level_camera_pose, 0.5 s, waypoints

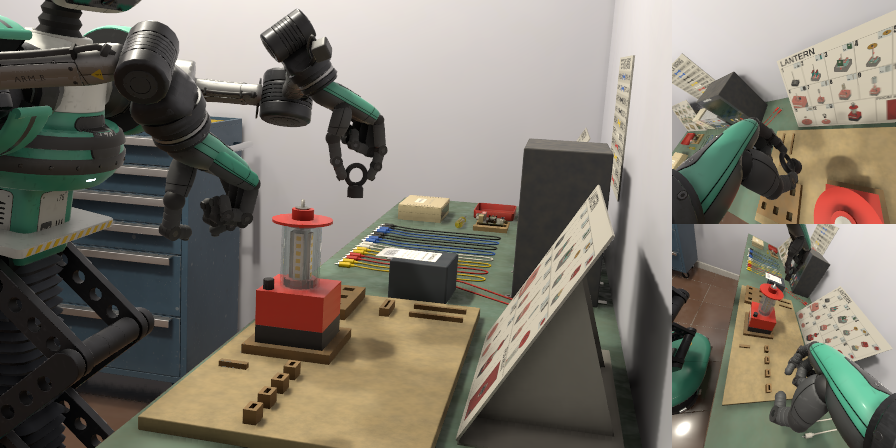R -138 201 908, -13 99 11, 68 1 74, 15, tips 18 26 107, 17 68 108, 6 44 74, -10 41 66, -22 39 60. L 39 164 1269, 3 100 -8, -95 0 -32, 19, tips 15 -23 124, 14 -69 125, 6 -45 63, -10 -42 56, -22 -42 51. Base. Camera 438, 1 19 98, 100 -4 0
R465550477487599511568501574015t500500500i500500500m500500500r500500500l500500500 L510541567503600492405500468019t500500500i500500500m500500500r500500500l500500500 B500500500

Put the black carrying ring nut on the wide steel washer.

R465550477487599511568501574016r500500499l500499499 L493538555506600496456500410004t501486497i502513497r500500501
